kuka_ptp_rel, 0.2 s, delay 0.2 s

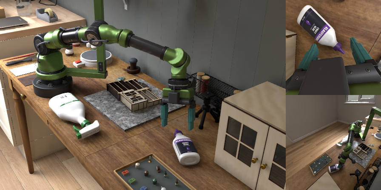R joints -59 66 24 39 -64 84 73, 302 562 74, 31 5 -95, -30 -94 -15, 84. Camera 1289 593 712, -87 -13 -48, -15 99 1

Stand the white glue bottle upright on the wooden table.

PTP_REL {A1 0.18, A2 -0.24, A3 0.20, A4 0.84, A5 -0.73, A6 -1.99, A7 -6.70}
